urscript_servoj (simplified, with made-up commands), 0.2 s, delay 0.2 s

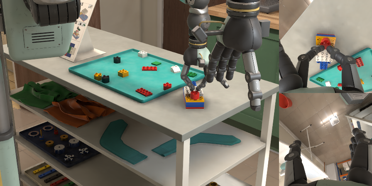R joints 3 131 -11 106 -70 37 17, 383 -551 345, 0 0 -100, 0 100 0, 126, tips 0 -75 145, 23 74 147, 0 74 147, -23 74 147. L joints 92 12 -110 78 -72 6 139, 568 54 80, -1 1 -100, -95 30 1, 4, tips 0 12 145, 23 -104 128, 0 -10 147, -23 -102 130. Torso joints 813. Base. Camera -42 -1297 702, 26 88 -40, 96 -29 -1
right: servoj([0.0529, 2.2784, -0.1997, 1.8470, -1.2234, 0.6404, 0.3002])
right: rq_move(0)
right: set_thumb([0.000, -0.075, 0.145])
right: set_index([0.023, 0.074, 0.147])
right: set_middle([0.000, 0.074, 0.147])
right: set_ring([-0.023, 0.074, 0.147])
left: servoj([1.6018, 0.2091, -1.9150, 1.3597, -1.2523, 0.0997, 2.4276])
left: rq_move(248)
left: set_thumb([0.000, 0.012, 0.145])
left: set_index([0.023, -0.104, 0.128])
left: set_middle([0.000, -0.010, 0.147])
left: set_ring([-0.023, -0.102, 0.130])
set_torso([0.813])
set_base([0.000, 0.000, 0.0000])

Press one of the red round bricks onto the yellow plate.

right: servoj([0.0462, 2.2791, -0.1956, 1.8438, -1.2224, 0.6413, 0.3009])
left: servoj([1.5682, 0.1980, -1.9279, 1.3279, -1.2281, 0.0831, 2.4105])
left: set_thumb([0.000, 0.011, 0.145])
left: set_middle([0.000, -0.010, 0.146])
left: set_ring([-0.023, -0.104, 0.128])
set_base([0.000, 0.000, -0.0002])
